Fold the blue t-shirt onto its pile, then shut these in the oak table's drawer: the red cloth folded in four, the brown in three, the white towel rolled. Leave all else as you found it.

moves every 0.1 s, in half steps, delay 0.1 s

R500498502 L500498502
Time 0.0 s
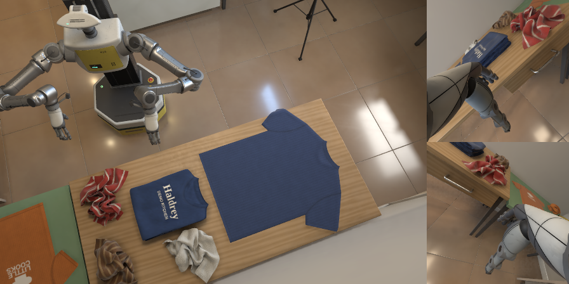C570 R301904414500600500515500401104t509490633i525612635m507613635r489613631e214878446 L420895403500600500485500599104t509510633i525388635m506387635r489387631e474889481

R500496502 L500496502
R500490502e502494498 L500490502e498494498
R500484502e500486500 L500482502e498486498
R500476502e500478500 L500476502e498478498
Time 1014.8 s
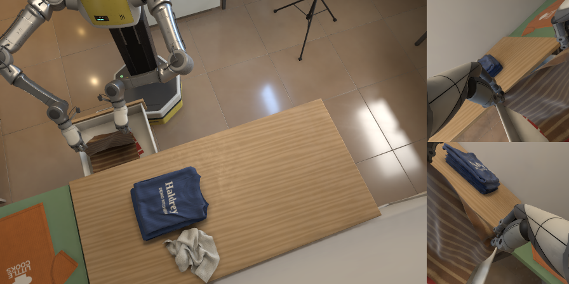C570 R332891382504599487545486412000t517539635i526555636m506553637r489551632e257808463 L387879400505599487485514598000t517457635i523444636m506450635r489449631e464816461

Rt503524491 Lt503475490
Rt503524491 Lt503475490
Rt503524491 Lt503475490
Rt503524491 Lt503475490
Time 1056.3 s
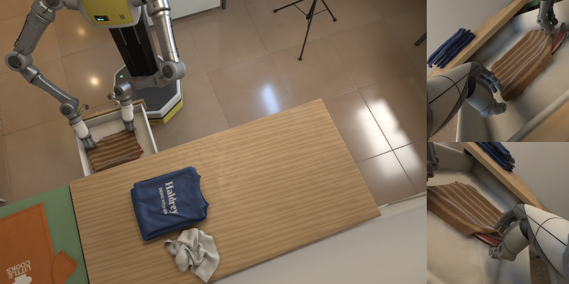C570 R324933407504599487545487412047t513519634i525583635m507583635r489583632e250849488 L378934431503600491485509598035t514475634i525424635m506424635r489423631e452847470

R501474506 L502472500
R501474506 L502474500e501480490
R501474506502500500500 L502474500
R502478504 L502474502
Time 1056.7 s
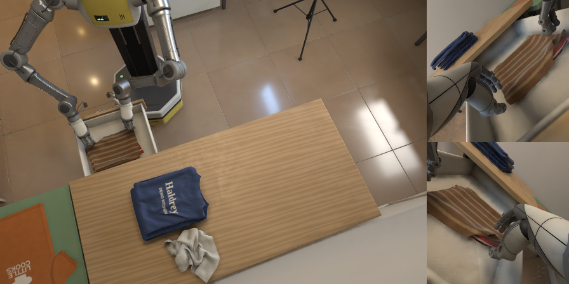C570 R323927408504599489545489411048t513519634i525583635m507583635r489583632e248842486 L378927431503600491485509598035t514475634i525424635m506424635r489423631e453842468

R502486504502500502500 L502484502
hold
hold
R502498502
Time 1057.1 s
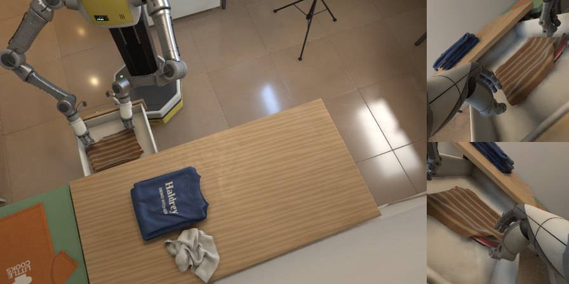C570 R323926409503599490545490411048t513519634i525583635m507583635r489583632e247841485 L378926431503600491485509598035t514475634i525424635m506424635r489423631e454841468

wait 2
R517506494502500500500t501504500i500497500m500496500r500496500
R530514485504502500500t501505500i500496500m500495500r500495500
R536516482506502501500t501505500i500496500m500495500r500495500 L502498500
R536514484506502503500t501504500i500496500m500496500r500496500
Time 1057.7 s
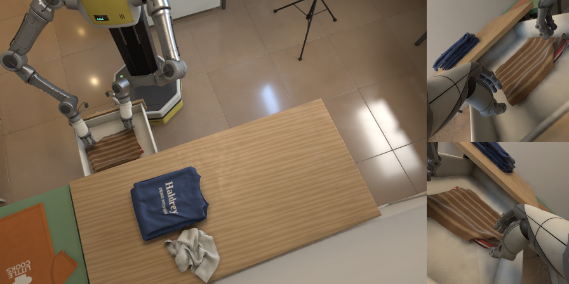C570 R327928407503600492544491411042t514522634i525580635m507579635r489580632e250842483 L378925431503600491485509598035t514475634i525424635m506424635r489423631e454841468

R534514486506504503500i500499500m500499500
R532516486506504503500t501509498i499496499m500497499
R523518491t500501500i500498500m500499500
R512518497502502500500t500504499i500498500m500498500
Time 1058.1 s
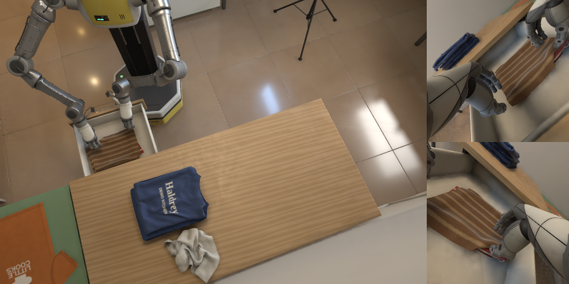C570 R334932404502600497542497410034t515527634i525577635m507576635r489576632e259844476 L378925431503600491485509598035t514475634i525424635m506424635r489423631e454841468

R506520501502502500500t499496501i500502501m500501501
R504522500502502502500i500500501m500501500
R506522501502502502500
R508520503i500499500
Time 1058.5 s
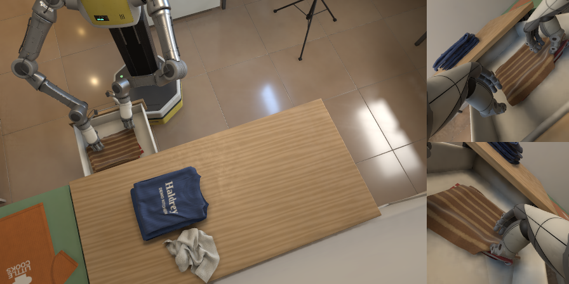C570 R335937403501600499541499409033t515527634i525577636m507576636r489576632e262847476 L378925431503600491485509598035t514475634i525424635m506424635r489423631e454841468

R504512502502500502500
hold
R502498502500500500500
hold
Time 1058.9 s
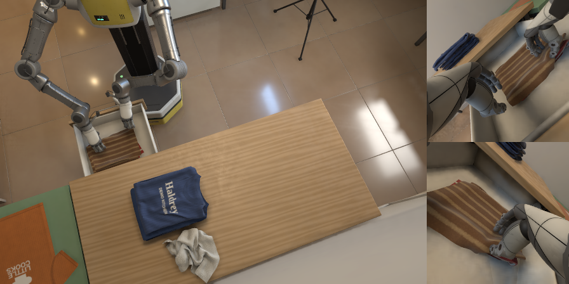C570 R336940403500600500541500409034t514526634i525575636m507576635r489576632e265848475 L378925431503600491485509598035t514475634i525424635m506424635r489423631e454841468

Rt500502500i500498500m500498500r500498500
Rt501505500i500495500m500495500r500494500
Rt501505500i500495500
Rt501505500i500494500m500495500r500494500
Rt501504500i500494500m500495500r500494500
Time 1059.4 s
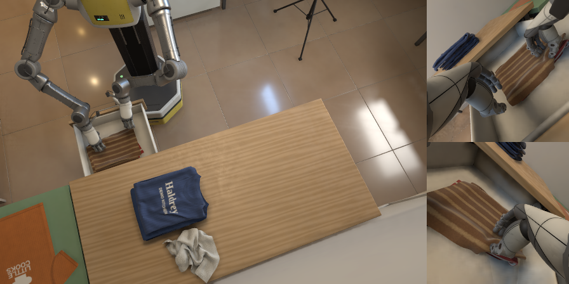C570 R336940403500600500541500409026t515529634i525571636m507572635r489571632e265849475 L378925431503600491485509598035t514475634i525424635m506424635r489423631e454841468

Rt501504500i500494500m500495500r500494500
Rt501504500i500494500m500495500r500494500
Rt501504500i500494500m500495500r500494500
Rt501504500i500494500m500495500r500494500
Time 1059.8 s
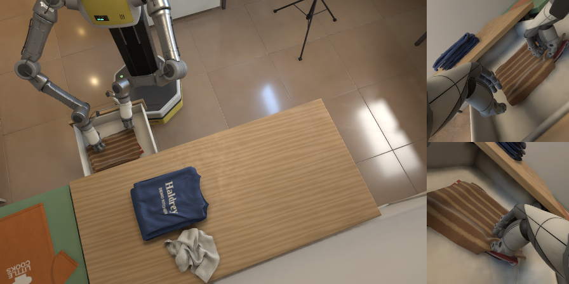C570 R336940403500600500541500409015t516534634i525565636m507566635r489564632e265849475 L378925431503600491485509598035t514475634i525424635m506424635r489423631e454841468

Rt501504500i500494500m500495500r500494500
Rt501504500i500494500m500495500r500494500
Rt501504500i500494499m500495500r500494499
Rt501504500i500493499m500495500r500494499
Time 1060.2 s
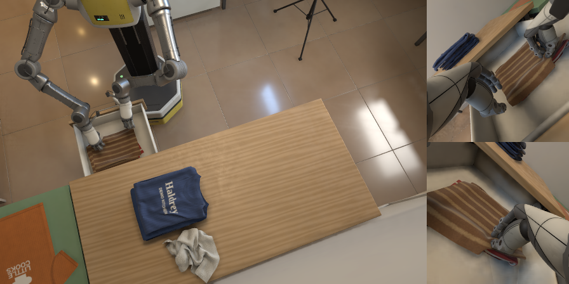C570 R336940403500600500541500409004t517539634i525558636m507560636r489557632e265849475 L378925431503600491485509598035t514475634i525424635m506424635r489423631e454841468

Rt501505500m500494500
Rt501505500m500494499
Rt501506500
Rt501507500m500496499
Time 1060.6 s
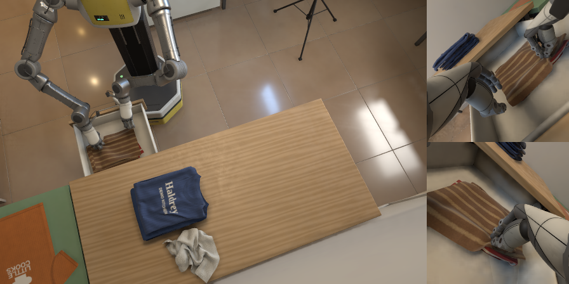C570 R336940403500600500541500409000t517541635i525552635m507555636r489552631e265849475 L378925431503600491485509598035t514475634i525424635m506424635r489423631e454841468

Rt501509499
Rt502512496i498496499m499494497
Rt502520492i497492497m499491496
Rt503526489i496487495m499489495
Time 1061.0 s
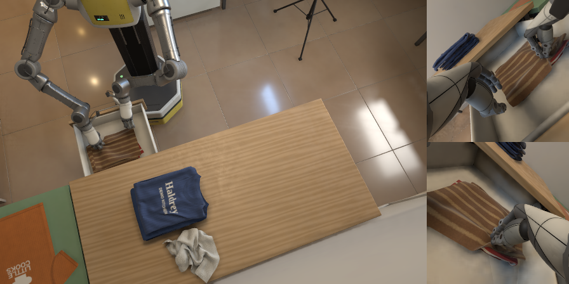C570 R336940403500600500541500409000t517544636i525553635m507556637r489551631e265849475 L378925431503600491485509598035t514475634i525424635m506424635r489423631e454841468

Rt503525490m499489495
Rt503524490
Rt503524490
Rt503524490
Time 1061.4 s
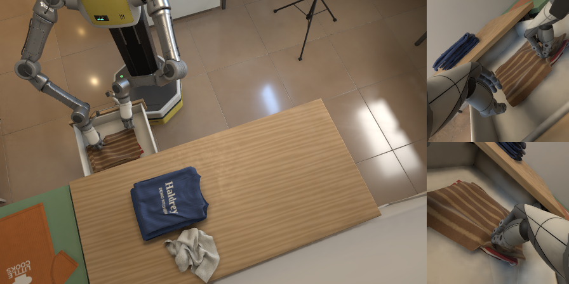C570 R336940403500600500541500409000t518545635i524554636m507554637r489551631e265849475 L378925431503600491485509598035t514475634i525424635m506424635r489423631e454841468

Rt503523490
Rt503523490
Rt503523490
Rt502523491
Rt502522491
Rt502522491
Rt502522490
Rt502522490
Rt502522490
R500496502t502522491e503494492
R500488500t502522491
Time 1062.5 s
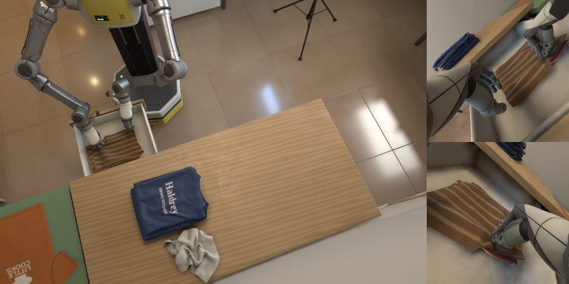C570 R336940403500600500541500409000t518547634i524555636m506548634r489551631e265849475 L378925431503600491485509598035t514475634i525424635m506424635r489423631e454841468

R502480498t502522491
R502478500t502522491
R502478500t502522491
R502478500t502522491
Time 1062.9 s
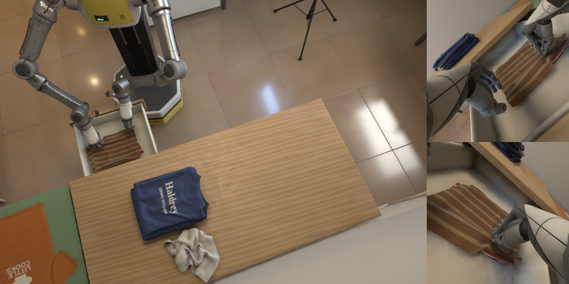C570 R336936403500600500541500409000t518547635i524555636m506548634r489551631e263846474 L378925431503600491485509598035t514475634i525424635m506424635r489423631e454841468

R502478500t502522491
R502486500t502522491
R502494500t502522491
Rt500499500i500500499m500507501r500504500
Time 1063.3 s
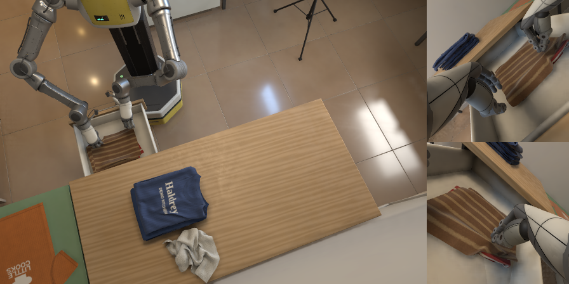C570 R336933402500600500541500409000t518547635i524555636m506548634r489551631e262844473 L378925431503600491485509598035t514475634i525424635m506424635r489423631e454841468

hold
Ri500499499
Rt500505498i499495498m500502501
Rm500502501
Rt500502499i499496499
Rt500501499m500503501
hold
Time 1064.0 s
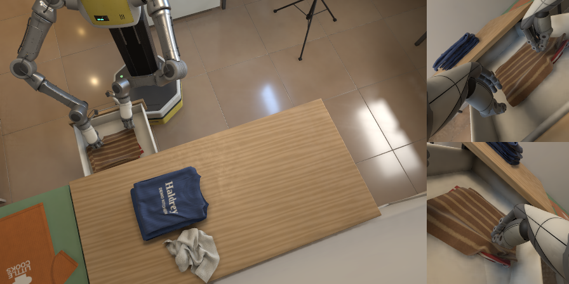C570 R336933402500600500541500409000t518547634i525558636m506552634r489555631e262843473 L378925431503600491485509598035t514475634i525424635m506424635r489423631e454841468

hold
Rt500503499
R502490502t500502499i500496499 L502494502t500501500i500498500m500499500r500498500
R502464504496502500500t500498499i500500499m500505501r500503501 L506476503498500500500t500502500m500498500
R501438508494504497500t499491500i501509501m500509501r500508501 L510456501496500500500i500498500
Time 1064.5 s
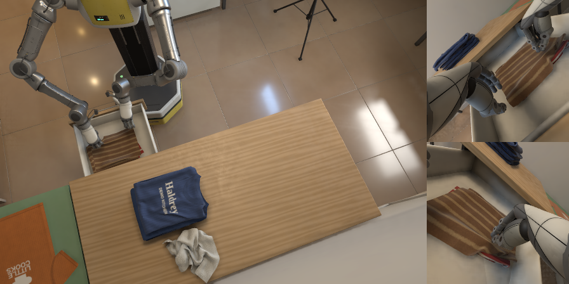C570 R337932402500600500541500409000t518547634i525557636m506553634r489555631e262843473 L378925431503600491485509598036t514476634i525423635m506423635r489422631e454841468

R501428510494506497500t498488500i501512501m500509501r500509500e476466497 L512450501496500502500e517472490
R503426508494506497500i500509500m500510501r500508500 L512450503496500502500e517470490
R503426506496504498500r500505500 L512450501496500500500e517472492
R503426508496504500500t500499500i499499499m500503500r500502500 L516446500496500500500t500501500i500499500m500499500r500499500e521470494
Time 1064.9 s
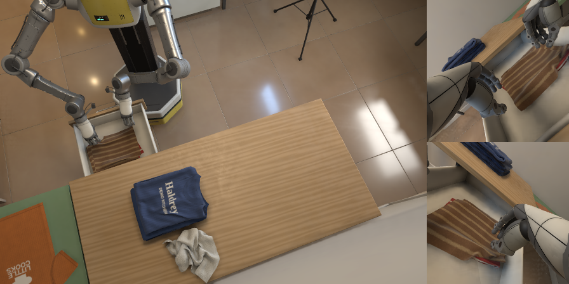C570 R337916403502600495537494407014t516535634i526567636m506564635r489565631e256837474 L381914431502599488485512598039t514477634i525421635m506422635r489421631e458836466

R508422517492510499500t500498501i499502500m501503500r500503500 L535434494494502499500t499505500i500495500m500495500r500495500e541456497
R513418526490514499500t499495501i499505500m501506500r500506500 L552424490494504499500t499507500i500493500m500493500r500493500e558444501
R515418530492514499500t499492501i500509500m500509500r500510500 L560418489494504499500e566436506
R517418528492514499500t498490500i500511500m500511500r500511500 L562418489494504499500e565436512
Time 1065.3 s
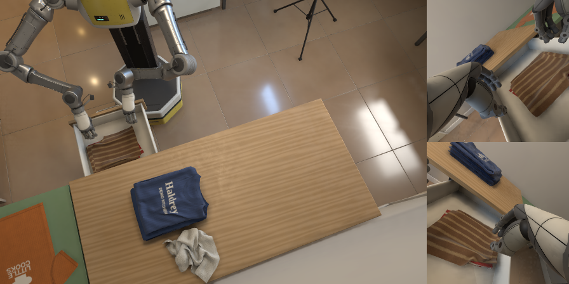C570 R338899407503599489529488405022t515532634i525570636m507570636r489570631e252831474 L389899429502599483486517598050t513482634i525416635m506416636r489416632e467827466

R517420528490516497500t498489500i500511500m500511500r500511500 L562418487494504499500e565430516
R515418528490516497500t498489500i500511500m500511500r500510500 L560420487494504499500e562434521
R515418530492516499500r500507500 L558418489494504499500e561436527
R515418530492516499500 L560418489494504499500e562432534
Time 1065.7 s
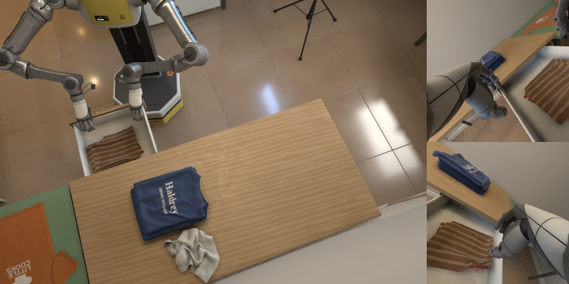C570 R341881413504598481518481403049t513519635i525584636m507584636r489584632e250827474 L402881426502598479490521597053t513484634i525415635m506415636r489414631e481812469

R517418528490516499500 L560418489494506499500e560432539
R515428526492514499500e514492484 L554426490494504499500e550438538
R510458515496508502500e514494484 L533456496496502500500
R503488506
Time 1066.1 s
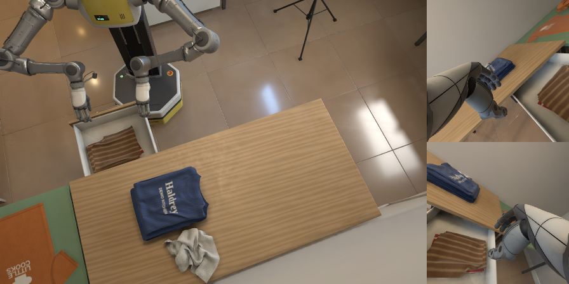C570 R344865418503597474507474404053t513516635i525586636m506586635r489586632e253824471 L414864423501597474493526596053t513484634i525414635m506415636r489414631e494797477

hold
R498498500
hold
hold
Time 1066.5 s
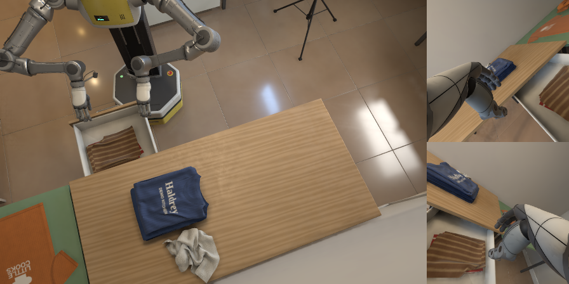C570 R344864418502597474507474404053t513516635i525586636m506586635r489586632e254824470 L415864423502597474493526596053t513484634i525414635m506415636r489414631e496796479

L500498504
hold
hold
hold
B503503500
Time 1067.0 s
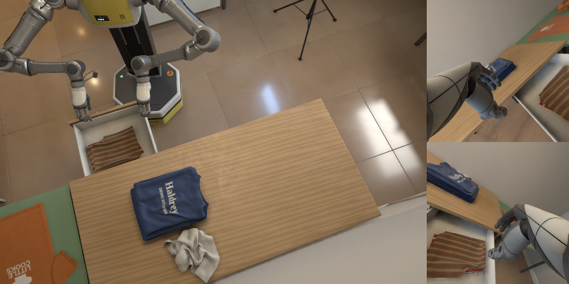C570 R344864418502597474507474404053t513516635i525586636m506586635r489586632e254823470 L414864423502597474493526596053t513484634i525414635m506415636r489414631e495796479

B508507500
L502500500 B514511499
B519516499
B524520498
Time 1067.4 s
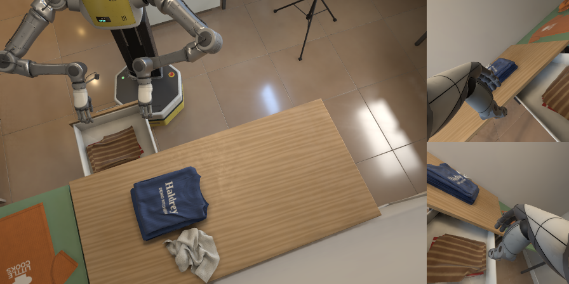C570 R348864414502597474507474404053t513516635i525586636m506586635r489586632e257823467 L418864419502597474493526596053t513484634i525414635m506415636r489414631e498796475

B529524498
B534528498
B538531498
B541534498
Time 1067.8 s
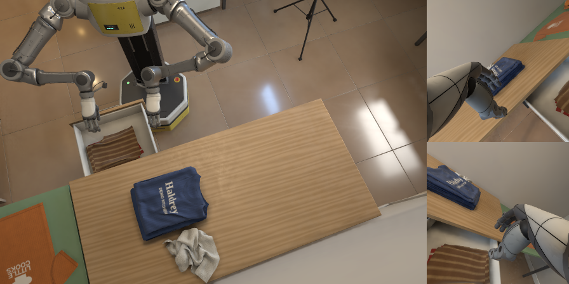C570 R359864401502597474506474404053t513516635i525586636m506586635r489586632e267823455 L429864406501597474494526596053t513484634i525414635m506415636r489414631e509796463

B545537497
B548540497
B550542497
B552543497
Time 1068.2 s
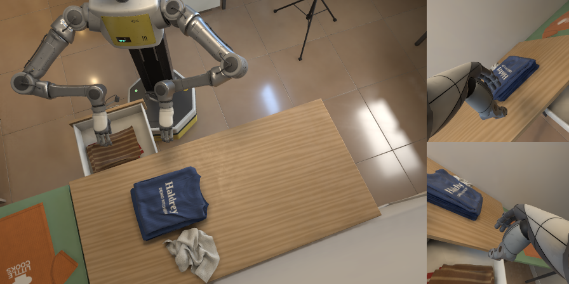C570 R376864382501597474505474403053t513516635i525586636m506586635r489586632e284823438 L446864386501597474495526596053t513484634i525414635m506415636r489414631e526796443

B554544497
B555545497
B555546497
B555546497
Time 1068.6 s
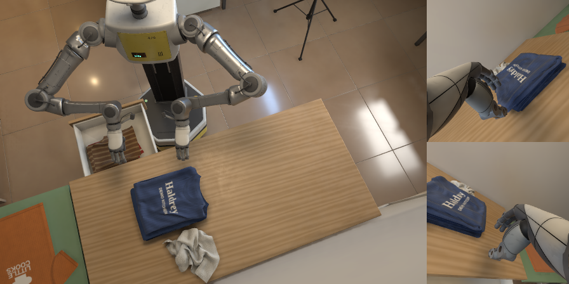C570 R395864360501597474504474403053t513516635i525586636m506586635r489586632e304823417 L466864363501597474496526596053t513484634i525414635m506415636r489414631e545796420

B554545497
B553543497
B550541497
B548540497
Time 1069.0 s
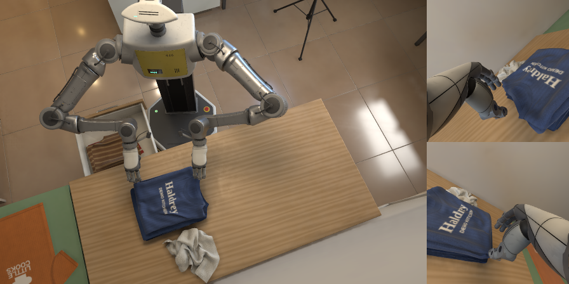C570 R415864337501597474503474403053t513516635i525586636m506586635r489586632e323823395 L485864340500597474497526597053t513484634i525414635m506415636r489414631e565796395

B546538497
B543535497
B538532498
B534529498
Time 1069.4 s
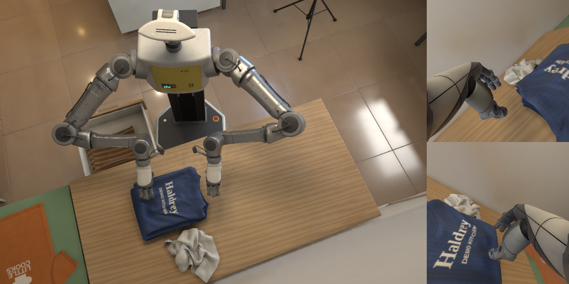C570 R430864318500597474502474403053t513516635i525586636m506586635r489586632e340823376 L501864320500597474497526597053t513484634i525414635m506415636r489414631e582796375

B530525498
B525520499
B520516499
B515512499
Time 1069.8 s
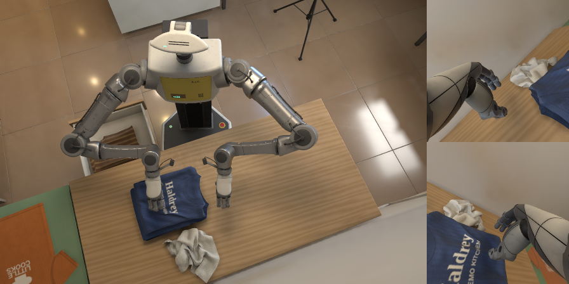C570 R441864306500597474502474403053t513516635i525586636m506586635r489586632e351823364 L511864308500597474498526597053t513484634i525414635m506415636r489414631e593796361

R498498504 B509508499
hold
hold
hold
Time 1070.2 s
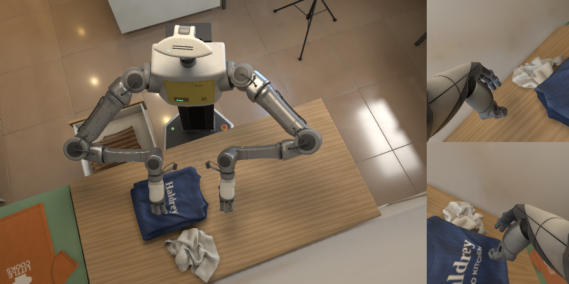C570 R443864303500597474502474403053t513516635i525586636m506586635r489586632e355823360 L513864305500597474498526597053t513484634i525414635m506415636r489414631e597796356

hold
hold
hold
hold
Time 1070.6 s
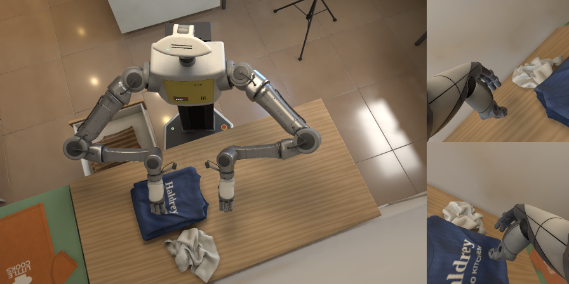C570 R443865303500597474502474403053t513516635i525586636m506586635r489586632e355824360 L513864305500597474498526597053t513484634i525414635m506415636r489414631e597796356

hold
hold
hold
R501506460508494501500t501504500i500498500m500498500r500498500
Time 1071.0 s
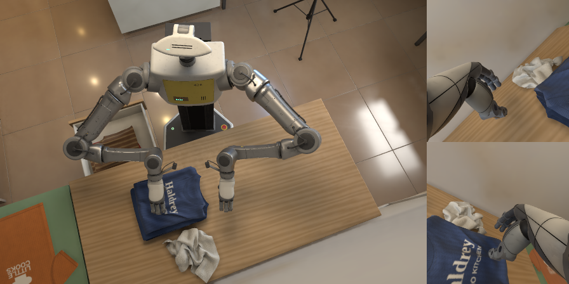C570 R443864303500597474502474403053t513516635i525586636m506586635r489586632e355824360 L513864305500597474498526597053t513484634i525414635m506415636r489414631e597796356

R502514420516490502500i500499500m500499500r500496500
R501514405520488500500t501509499i500497500m500498500e519466472
R501512405518488500500t500501500r500499500
R501512405518488500500i500497500m500497500r500499500
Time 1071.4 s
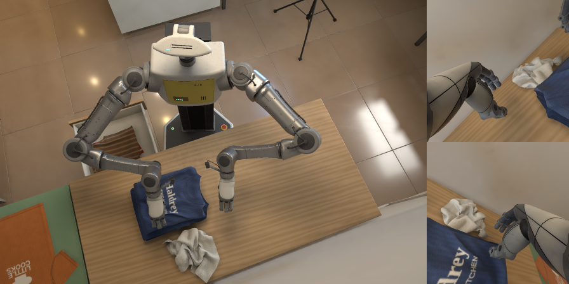C570 R443868287500599487509487401045t514522634i525584636m506584635r489582632e357819356 L513864305500597474498526597053t513484634i525414635m506415636r489414631e596796356

R501516407518488500500t500498500i500497500m500498500r500499500
R500534417518490502500m500497500
R499554425520490504500
R500564430520490504500e569502462
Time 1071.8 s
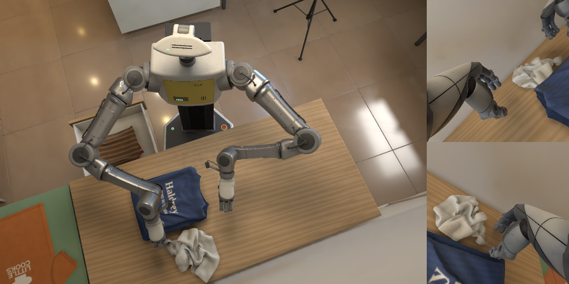C570 R443875268499600503518503402044t514521634i525581636m506581635r489582632e366815348 L513864305500597474498526597053t513484634i525414635m506415636r489414631e596796356

R500558436518490502500
R501534462510494501500
R499510490
hold
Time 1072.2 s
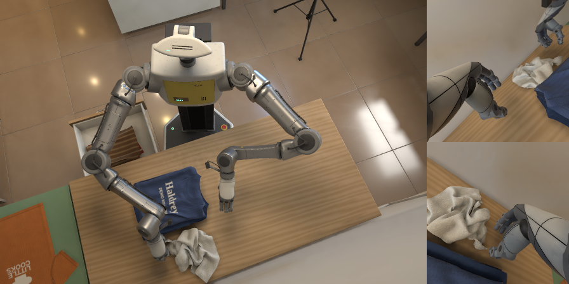C570 R443885258497599514524515404043t514521634i525580636m506581635r489582632e379816341 L513864305500597474498526597053t513484634i525414635m506415636r489414631e597796356

hold
hold
hold
R500500500
